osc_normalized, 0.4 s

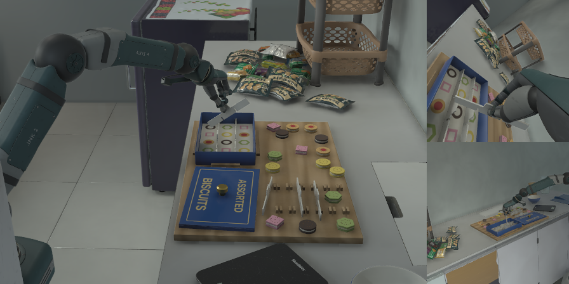R 647 -428 145, 9 -30 -95, 91 -36 20, 0, tips 15 41 125, 16 55 126, 6 45 64. Base. Camera -873 -536 783, 89 8 -44, 9 -100 -1

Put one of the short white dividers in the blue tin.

[0.386, 0.261, 0.029, -0.231, 0.125, 0.370, 1.00, 0.000, 0.000, 0.000, 0.000, 0.000, 0.000, 0.000, 0.000, 0.000, 0.000, 0.000, 0.000]
